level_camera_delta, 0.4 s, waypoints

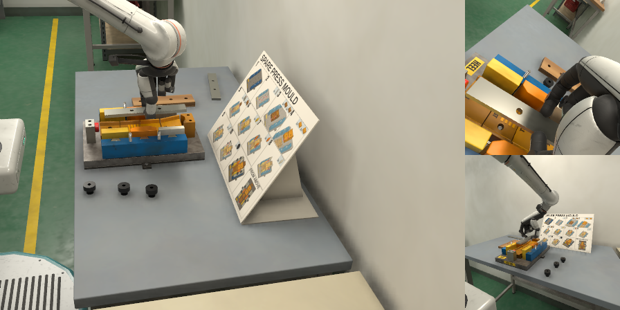R -191 643 1261, -2 100 2, -24 -3 97, 13, tips 25 42 155, 26 88 156, 9 64 89, -14 61 80, -31 59 72. Base. Camera 750, 3 52 85, 100 -6 0

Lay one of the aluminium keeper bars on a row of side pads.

R508511423497501501487t503523489i503480489m500500500r500500500l501500500 B500500500
